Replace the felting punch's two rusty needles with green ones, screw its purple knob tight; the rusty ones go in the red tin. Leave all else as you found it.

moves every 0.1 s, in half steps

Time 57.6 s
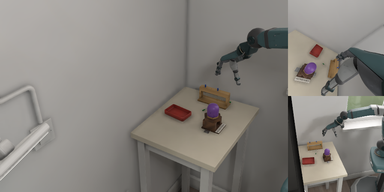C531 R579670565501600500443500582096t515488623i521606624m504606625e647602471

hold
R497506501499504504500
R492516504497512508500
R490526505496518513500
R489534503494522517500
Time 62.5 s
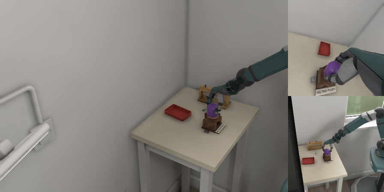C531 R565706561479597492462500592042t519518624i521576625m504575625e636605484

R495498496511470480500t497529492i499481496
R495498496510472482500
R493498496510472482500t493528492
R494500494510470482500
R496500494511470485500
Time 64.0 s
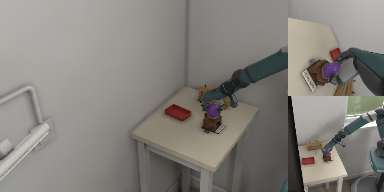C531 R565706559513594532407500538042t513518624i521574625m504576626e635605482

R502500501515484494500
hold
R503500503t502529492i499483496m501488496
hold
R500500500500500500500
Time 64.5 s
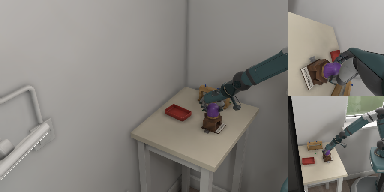C531 R565706559513591539405500531042t513518624i521574625m504576626e636605481

hold
hold
hold
R503500503500502500500t502525494i499486497m500490497
R504500506499504504500t501511498i500494499m500496499
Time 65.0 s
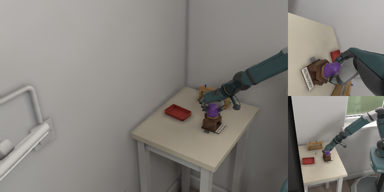C531 R564706559513592538405500532042t513518624i521574625m504576626e636605481

R504500508493514508500t500499500i500501500m500501500
R504498508484528516500t500497500i500503500m500503500
R505498510470548528500t500496500i500504500m500505500
R506496513456568536500t501488499i499513500m500512499
R506496515446578531500t502489500i499514500
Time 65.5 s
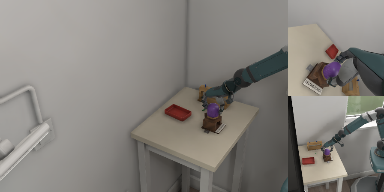C531 R565706560501600509428494569060t513510624i521583625m504585625e636605483

R503496516436582521500t502493500i500508500m500505499
R503498518434586510500i500501500
R505498516432590501500t501501500m500499500
R508500515435592493500
R510500514441594487500t500501500
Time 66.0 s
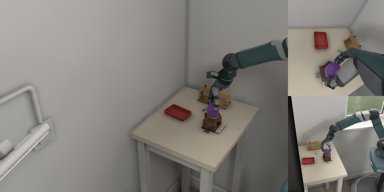C531 R565705562481588457501544590067t515506624i521588625m504588625e630610493

R512502508452596486500
R514500502465596486500
R514500496478594491500
R511500491489592494500
R510500489496592499500
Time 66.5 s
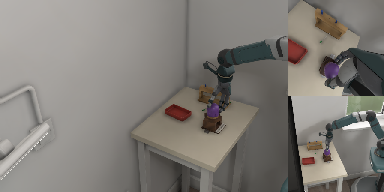C531 R567705562449580468567560543067t515506624i521588625m504588625e626613498

R508500488498590499500
R504500487500588500500
R502500486500588500500t500506500i500494500m500495500
R501500485500588500500
R498500487500584500500i500494500m500495500
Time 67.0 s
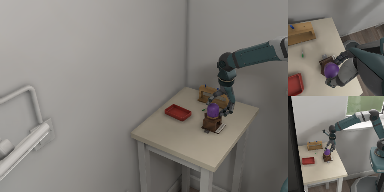C531 R568705560442580516577561480058t515510624i521583625m504584625e628610493

R497500489498572499500t500500501i500495500m500495500
R497500491498558499500t500499500i500495500m500495500
R497502495500538500500i500495500m500495500
R499502497500522500500t500499499i500495500m500495500
R500500500t500499500i500495500m500495500
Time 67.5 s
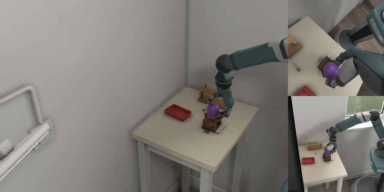C531 R568705559452580537563560451053t515508624i521576625m504577625e627610491

R500498500500500500500i500495500m500496500
R501500503500488500500i500501500m500496500
R503500505500476500500m500496500
R502500507500460500500t501501500i500499500m500501500
R503500509500442500500t501506500i500496500m500499500
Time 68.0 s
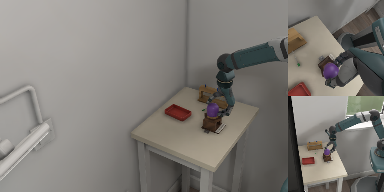C531 R568705560445580525573560467052t515508624i521575625m504574625e628610491

R502500513500422500500t501508500i500494500
R501500517500408500500m500498500
R496500518500400500500t500507500i500494499m500496499
R492500516500398500500
R491502516502398501500
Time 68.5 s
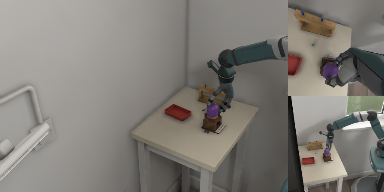C531 R568704562446580473572560535049t516510625i521574626m504574625e627612496

R487502513501394503500
R484502510500394500500
R481502506500392500500
R479502501502388501500
R478502497502386501500
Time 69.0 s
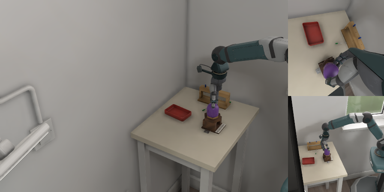C531 R565704563494580440508560580049t516510625i521574625m503574625e622618503

R479502493500386500500
R480502489500386500500t498507499
R482502484500384500500
R485502480500384500500
R490502478499382497500
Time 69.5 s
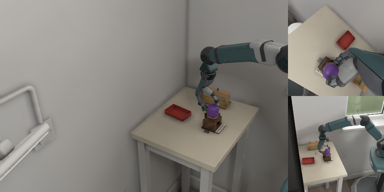C531 R563704562549580467434559546049t514510624i521574625m503574625e616622505

R495502477499382497500
R500502475499382497500t501506500
R504502476498384499500
R509502478499384497500
R513502481498386499500
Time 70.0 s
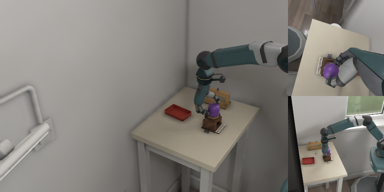C531 R563704559553580528429560463049t515510624i521574625m503574625e615620500

R516502484498386499500
R518502489498388499500
R520502492500390500500
R521502494500394500500
R519502500499396497500
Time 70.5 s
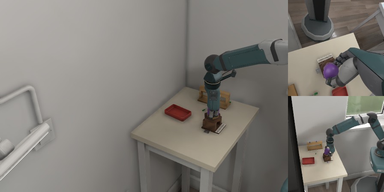C531 R565704558504580561494561421049t514510624i521573625m503574625e621613493

R518502504499400497500
R515502505500414500500
R513502506500432500500
R507502504498454499500
R503502503498472499500
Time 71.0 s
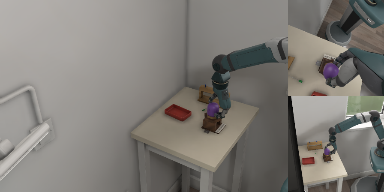C531 R567704558467580551543560433049t514510624i521573625m503573625e626611491

R501502503500488500500
hold
hold
Rt501504500i500498500m501499500
R499500502500506500500t501500500i500500501m500500501
R498502499500520500500t500498500i500502500m500502500
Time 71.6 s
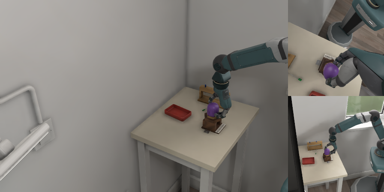C531 R567704558466580550545560434049t515509624i521574626m504573625e626610491

R494502498500538500500t500495500i500504500m500504500
R489500496500564500500t500493500i500511499m500512499
R485500495500586500500t500496500i500512499m500510500
R484500497500598500500t501502500i500508500
R483500501500602500500t501505500i500502500
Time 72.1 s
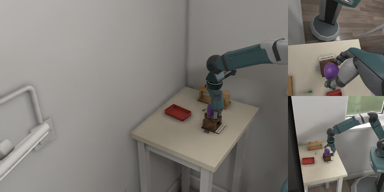C531 R566704558502580560497560420066t514504624i521586625m503584625e622613493

R484500503500602500500
R485500506500604500500m501500500
R486500510500606500500i500499500
R487502513500608500500
R491502514500610500500
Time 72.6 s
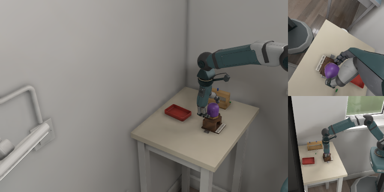C531 R563704559552580531432560458062t515508624i521585625m504585625e615619499

R495500515500610500500
R498498518502610501500
R500500519502612501500
R504500518500612500500
R508500515500612500500
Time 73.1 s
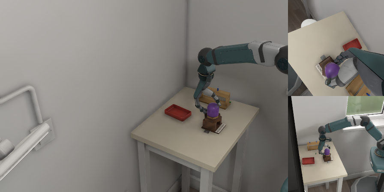C531 R563704561553580471430561538062t515508624i521585625m504585625e615623505

R512500515502614501500
R515500511502614501500
R516500508500612500500
R516500503500610500500
R516500501500608500500
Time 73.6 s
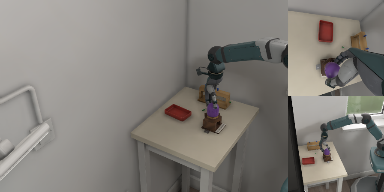C531 R565704563502580440498560580062t515508624i521585625m504585625e621619504

R518498497500606500500
R516498495500606500500
R515500492500604500500
R512500489500604500500
R511500487500602500500
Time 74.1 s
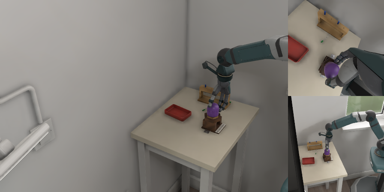C531 R567704562451580466565560546062t515508624i521585625m504585625e627613498

R507500485500600500500
R504500487500598500500t500506500i500495500m500495500
R501500484498596499500
R499500485498594499500i500495500m500495500
R497500489500580500500t500499500i500495500m500495500
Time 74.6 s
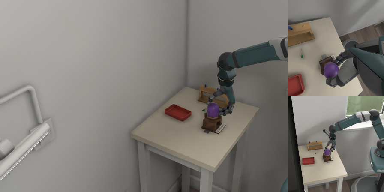C531 R568704560442580518576560477054t514511624i521580625m504580625e628610492

R499502491500564500500i500495500m500495500
R498502493500544500500i500495500m500495500
R497500497498524499500i500495500m500495500
R500500500498510499500i500495500m500495500
R501500503500500500500t501502500i500499500m499500500
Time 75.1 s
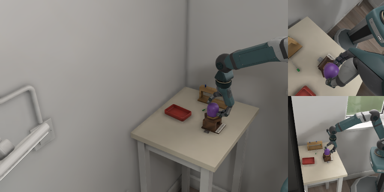C531 R568704559452580537563560451050t514509624i521574626m504574626e627610491

R501500503500488500500t501507500i500498499m500499499
R501500504500476500500t501509500i500497499m500499499
R502500507500460500500
R503500509500442500500t500508500i500496500m500497500
R502502513500422500500
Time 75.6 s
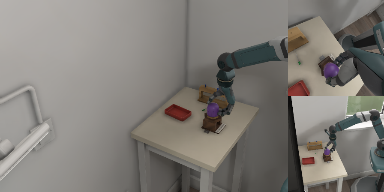C531 R568704560444580521575560472048t516511624i521574625m504574625e628610492

R501502517500408500500
R496502518500400500500
R492502516500398500500
R489502513502398501500t498506499i500495499
R486502512502394501500
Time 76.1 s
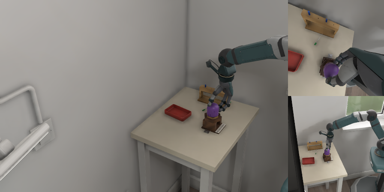C531 R568704562449580468568560541047t516512625i521574625m504574626e627613497

R484502510500392500500
R481502506500392500500
R479502501500390500500
R478504497502386501500
R479504493500386500500
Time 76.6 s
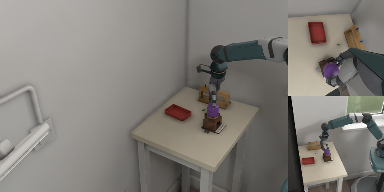C531 R565704563500580440500560580047t515512624i521574625m504574625e621619504

R481504487500386500500
R482504484500382500500
R485504480500382500500
R490504478499382497500
R495504475499382497500
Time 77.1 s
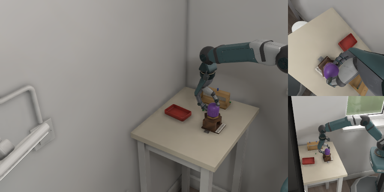C531 R563703562553580472429560538047t514512624i521574625m504574625e615622505

R500504475499384497500
R506504477499384497500
R509504478499384497500
R513504481499386497500
R516502484499388497500
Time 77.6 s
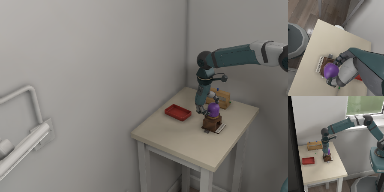C531 R563703559549580534434560456047t513512624i521573625m503574625e616618498

R518502489499390497500
R519504494498392499500
R520504496498392499500t502506500m501496499
R521502501500394500500
R520502504500400500500
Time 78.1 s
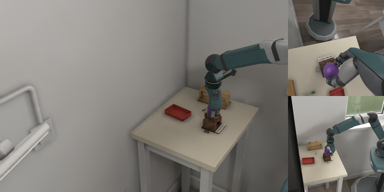C531 R566703558498580560503561420047t514512624i521573625m504574625e622612492

R515502505498414499500
R511502506498432499500
R506502506500456500500
R505502504500474500500
R503502503500488500500
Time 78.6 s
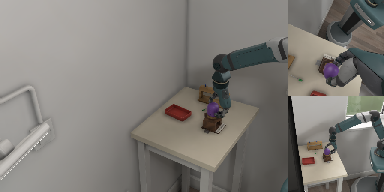C531 R567703558466580550544560434047t514511624i521573625m504573625e626610490

hold
hold
R499502502t500505500i500498500m500498500
R499502502500506500500t500502500i500499500m500499500
R497502501500520500500t500499500i500501500m500501500
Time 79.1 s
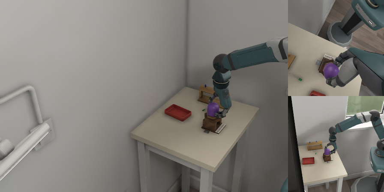C531 R567703558467580551543560433047t514511624i521573625m504574625e626610490

R494502498500538500500t501497500i500503500m500503500
R489502496500564500500t501495500i500505500m500506500
R485502495500586500500t501493500i500512500m500511500
R484500497500598500500t501497500i500510500m500509500
R485500501500602500500t501502500i500506500
